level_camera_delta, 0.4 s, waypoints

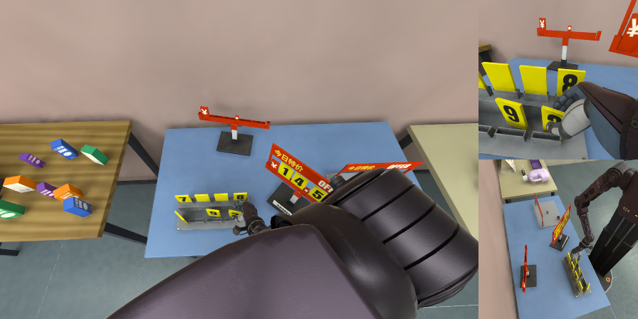R -16 781 202, -58 80 12, 21 0 98, 24, tips 12 21 104, 18 58 105, 3 58 105, -10 59 103, -23 60 92. Base. Camera 854, 0 87 48, 100 0 0

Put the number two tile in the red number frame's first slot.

R500500500500500500479t501512500i500492500m500490500r500500500l500500500 B500500500
